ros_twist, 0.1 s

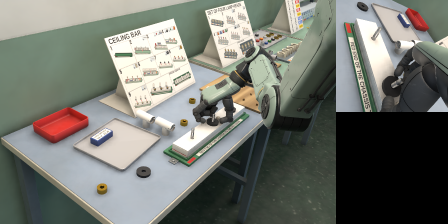R 438 -355 40, 0 0 -100, 75 66 0, 30, tips 22 22 129, 22 90 130, 8 52 90, -13 48 80. Base. Camera 57 527 624, 47 -73 -50, -82 -57 7

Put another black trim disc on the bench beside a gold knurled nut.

twist: {linear: {x: 0.000, y: 0.000, z: 0.000}, angular: {x: 0.00, y: 0.00, z: 0.00}}
gripper: {position: 0.027}
thumb: {thumb_x: 0.000, thumb_y: 0.030, thumb_z: 0.000}
index: {index_x: 0.001, index_y: -0.026, index_z: 0.001}
middle: {middle_x: 0.000, middle_y: 0.000, middle_z: 0.000}
ring: {ring_x: 0.000, ring_y: 0.000, ring_z: 0.000}
cmd_vel: {linear: {x: 0.000, y: 0.000}, angular: {z: 0.00}}
